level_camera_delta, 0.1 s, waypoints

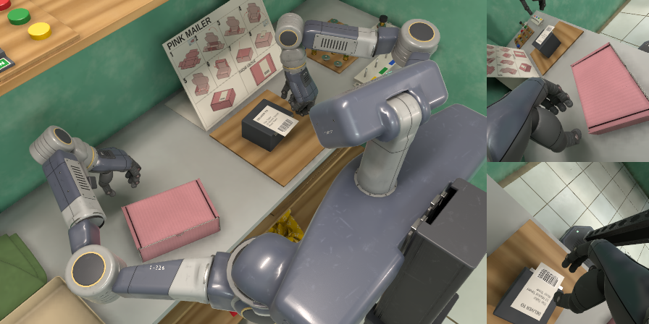R 132 932 972, -33 91 23, 75 40 -52, 42, tips 15 18 125, 24 75 126, 6 75 125, -10 41 66, -21 39 60. L -304 960 702, -3 100 -2, -81 -3 -58, 39, tips 15 -20 124, 21 -74 126, 4 -74 126, -12 -75 122, -27 -76 109. Base. Camera 1117, 0 78 63, 100 1 0

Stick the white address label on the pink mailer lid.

R499526499500500500499t500500500i500500500m500499500l500500500 L500500500500499500499t500500500i500501500m500500500r500500500 B500500500
